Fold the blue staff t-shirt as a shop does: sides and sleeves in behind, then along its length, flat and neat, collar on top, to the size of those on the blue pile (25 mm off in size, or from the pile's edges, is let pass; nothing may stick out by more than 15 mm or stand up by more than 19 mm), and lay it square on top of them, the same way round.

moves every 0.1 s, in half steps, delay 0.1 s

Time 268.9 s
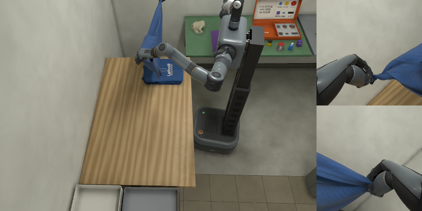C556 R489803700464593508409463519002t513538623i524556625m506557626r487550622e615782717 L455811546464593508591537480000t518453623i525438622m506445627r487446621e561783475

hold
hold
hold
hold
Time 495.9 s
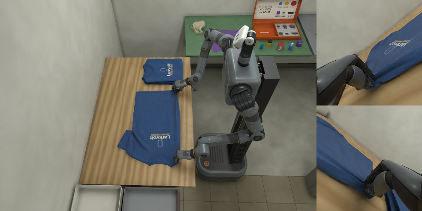C556 R514940583466594500406466500000t516536624i524551625m506551625r487548621e581835633 L514940434465594501594535500000t516462625i524446625m506448627r487452621e634872446

R482474503 L483472497
R476464502e491476507 L477464496
R475462503e490470508 L474462496
R470458503 L470458496
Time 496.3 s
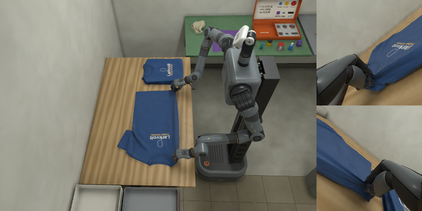C556 R511935584466594500406466501000t516536624i524551625m506551625r487548621e580832634 L510935434465594501594535500000t516462625i524446625m506448627r487452621e633872445

R467456504 L467454497
R464450506 L464450497
R462448505 L463450496
R457448505 L461448495
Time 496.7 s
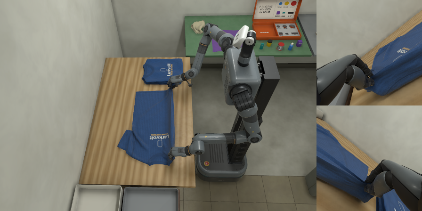C556 R504926584466594500406466500000t516536624i524551625m506551625r487548621e579826636 L503925433465594501594535500000t516462625i524446625m506448627r487452621e629873443

R456448504 L456446495
R454444503 L454444496
R452442502e487468502 L453444497
R451444503e484468500 L452442499498500499500
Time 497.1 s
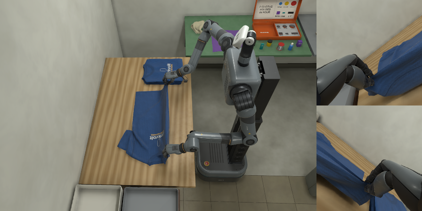C556 R494914585466594500406466501000t516536624i524551625m506551625r487548621e578820637 L494914432465594501594535500000t516462625i524446625m506448627r487452621e621875440

R450444505e487472499 L450442498
R449444504e483472497 L448444497
R447444503e481472496 L447446499
R446448500e484482495 L447448499
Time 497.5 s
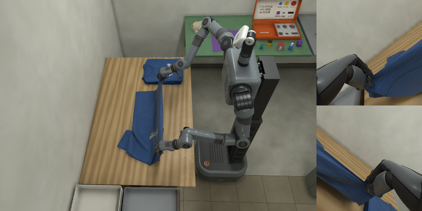C556 R483902585466594500406466501000t516536624i524551625m506551625r487548621e575813637 L483901432466594500594534500000t516462625i524446625m506448627r487452621e609876436

R445450502e481484493 L447450499
R445454502 L447454499
R447458503 L445458498
R445462502 L445462498
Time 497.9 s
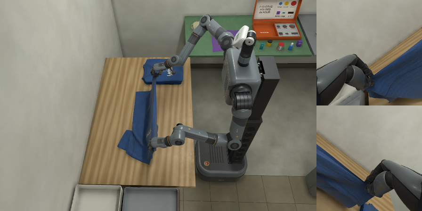C556 R471891585466594500406466501000t516536624i524551625m506551625r487548621e570809635 L471891432466594500594534500000t516462625i524446625m506448627r487452621e596876434

R446466505 L447466499
R447468503 L447470499
R450472502 L450472498
R453476505 L454476498
